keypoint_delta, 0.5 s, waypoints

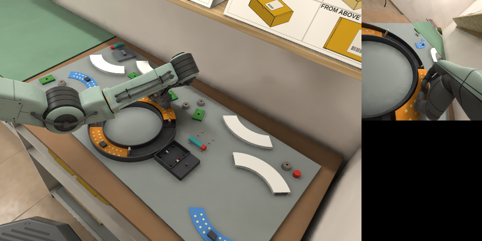R -45 706 765, 11 99 13, -73 -1 68, 7, tips 23 37 128, 24 73 130, 8 54 75, -14 51 68. Base. Camera 1510, 4 72 69, 100 -5 0

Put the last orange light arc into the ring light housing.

R503510501488500501499500491t501509496i502491495m500500500r500500500 B500500500
